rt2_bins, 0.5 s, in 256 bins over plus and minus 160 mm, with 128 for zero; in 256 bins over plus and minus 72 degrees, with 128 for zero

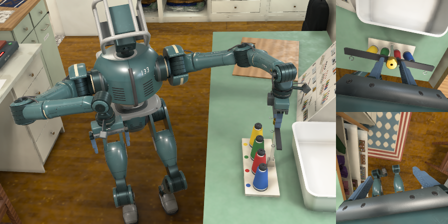R 392 -140 209, 0 0 -100, 0 -100 0, 110. L 514 469 259, 0 0 -100, 91 -41 -1, 43. Base. Camera 1421 -133 1168, -76 16 -63, 26 96 -7

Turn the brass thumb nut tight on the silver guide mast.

0 128 128 128 128 128 128 0 128 128 128 129 127 233 155 128 128 128
